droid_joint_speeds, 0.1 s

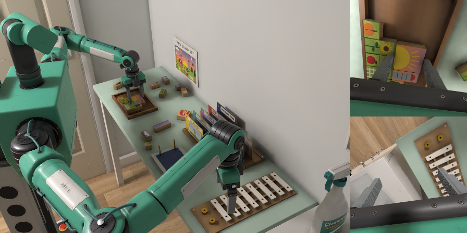R joints 90 60 -78 94 -89 102 -146, 601 -399 221, 0 0 -100, 0 100 0, 110. L joints 83 96 -99 122 82 -76 -45, 379 508 44, 1 0 -100, 95 32 1, 58. Torso joints 566. Base. Camera 393 -1112 1004, 9 82 -57, 99 -15 -6

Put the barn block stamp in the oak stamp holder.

[0.00, 0.00, 0.00, 0.00, 0.00, 0.00, 0.00, 0.00, 0.02, 0.01, 0.03, 0.00, 0.03, -0.04, -0.02, 0.37, 0.000, 0.000, 0.000, 0.00]
